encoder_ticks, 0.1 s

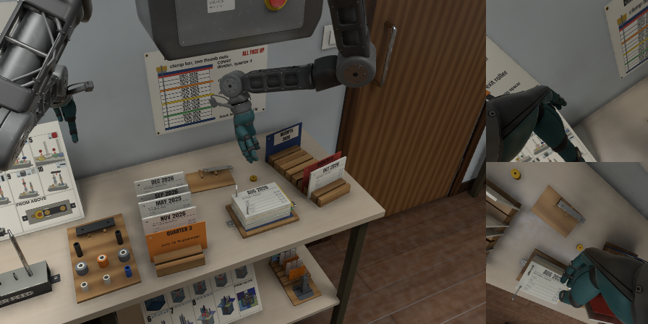R joints -3 27 -51 99 30 -98 54, 136 -125 159, -89 -4 -46, 46 -15 -88, 13, tips 15 33 124, 24 61 126, 6 61 125, -10 40 66. L joints -54 35 13 134 18 -45 22, 284 347 295, 0 0 -100, -100 0 0, 96, tips 15 12 123, 21 -106 124, 4 -106 125, -13 -107 122. Torso joints 681. Base. Camera -777 295 915, 73 -31 -61, -39 -92 0
2016,2354,1467,3178,2390,931,2668,13,15,33,124,24,61,126,6,61,125,-10,40,66,1436,2442,2199,3577,2256,1534,2295,96,15,12,123,21,-106,124,4,-106,125,-13,-107,122,681,0,0,2048

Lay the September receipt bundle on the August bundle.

2009,2352,1415,3249,2284,936,2744,13,15,33,125,24,61,126,6,61,125,-10,40,66,1435,2442,2200,3578,2256,1533,2295,96,15,12,123,21,-106,124,4,-106,125,-13,-107,122,680,0,0,2048
